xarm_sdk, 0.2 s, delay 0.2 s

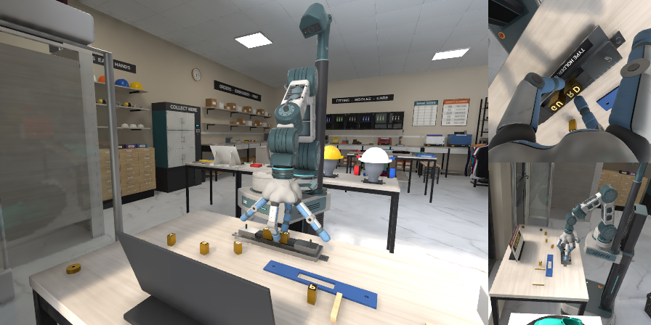R 285 282 45, 1 0 -100, 94 33 1, 32, tips 0 -25 157, 124 0 138, 0 25 157, -125 0 137. Base. Camera 765 706 324, -62 -77 -12, -78 63 1
arm.set_servo_cartesian([285.3, 281.8, 45.3, 179.6, 0.1, 109.2])
arm.set_gripper_position(167)
arm.move_thumb(0.0, -25.4, 157.1)
arm.move_index(124.1, 0.0, 138.0)
arm.move_middle(0.0, 25.2, 156.8)
arm.move_ring(-124.9, 0.0, 137.2)
base.move(0.0, 0.0, 0.0)

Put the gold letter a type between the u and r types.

arm.set_servo_cartesian([286.1, 280.4, 53.7, 179.6, 0.1, 109.2])
arm.set_gripper_position(169)
arm.move_thumb(0.0, -25.8, 157.2)
arm.move_index(123.7, 0.0, 137.7)
arm.move_middle(0.0, 25.2, 157.8)
arm.move_ring(-123.8, 0.0, 138.4)
base.move(-0.1, 0.0, 0.0)
